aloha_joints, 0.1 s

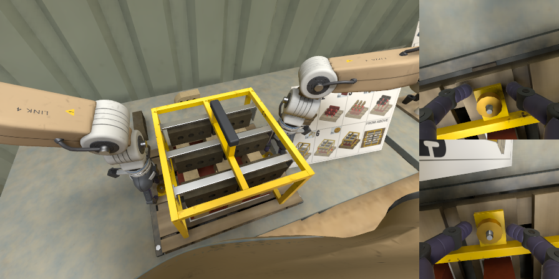R joints 90 53 -112 109 -66 -5 -25, 339 -330 71, 0 7 -100, -98 18 1, 39, tips 0 -28 146, 0 27 146. L joints 101 -4 -128 96 -49 6 -4, 342 70 68, 0 -3 -100, 98 -22 1, 39, tips 0 28 146, 0 -28 147. Torso joints 598. Base. Camera 88 -25 609, 57 -19 -80, -31 -95 0
[1.757, -0.062, -2.235, 1.675, -0.850, 0.103, -0.074, 0.31, 0.000, 0.028, 0.146, 0.000, -0.028, 0.147, 1.573, 0.919, -1.949, 1.909, -1.148, -0.087, -0.429, 0.31, 0.000, -0.028, 0.146, 0.000, 0.027, 0.146, 0.598, 0.000, 0.000, 0.000]

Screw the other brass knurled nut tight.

[1.751, -0.072, -2.216, 1.669, -0.843, 0.098, -0.064, 0.29, 0.000, 0.026, 0.146, 0.000, -0.026, 0.147, 1.570, 0.914, -1.948, 1.910, -1.147, -0.090, -0.425, 0.30, 0.000, -0.028, 0.146, 0.000, 0.026, 0.146, 0.598, 0.000, 0.000, 0.000]
